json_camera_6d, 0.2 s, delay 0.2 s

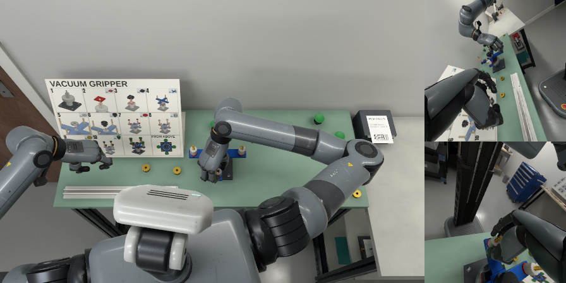R 19 96 1081, 14 47 87, -64 71 -28, 26, tips 17 25 123, 25 68 124, 6 68 124, -13 40 64. L -341 77 1006, 0 46 89, -94 30 -15, 13, tips 17 -26 108, 26 -67 109, 6 -44 75, -13 -41 66. Camera 1141, 0 -45 -89
{"right": {"position": [0.019, 0.096, 1.081], "rotation": [0.752, 0.523, -0.401, -0.644, 0.712, -0.280], "gripper": 0.026, "thumb": [0.017, 0.025, 0.123], "index": [0.025, 0.068, 0.124], "middle": [0.006, 0.068, 0.124], "ring": [-0.013, 0.040, 0.064]}, "left": {"position": [-0.341, 0.077, 1.006], "rotation": [0.337, 0.836, -0.433, -0.942, 0.300, -0.154], "gripper": 0.013, "thumb": [0.017, -0.026, 0.108], "index": [0.026, -0.067, 0.109], "middle": [0.006, -0.044, 0.075], "ring": [-0.013, -0.041, 0.066]}}

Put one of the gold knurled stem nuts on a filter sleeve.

{"right": {"position": [0.019, 0.088, 1.064], "rotation": [0.752, 0.523, -0.401, -0.644, 0.712, -0.280], "gripper": 0.027, "thumb": [0.017, 0.024, 0.123], "index": [0.025, 0.070, 0.124], "middle": [0.006, 0.070, 0.124], "ring": [-0.013, 0.040, 0.066]}, "left": {"position": [-0.341, 0.077, 1.006], "rotation": [0.337, 0.836, -0.433, -0.941, 0.300, -0.155], "gripper": 0.013, "thumb": [0.017, -0.026, 0.108], "index": [0.026, -0.067, 0.109], "middle": [0.006, -0.043, 0.074], "ring": [-0.013, -0.041, 0.066]}}
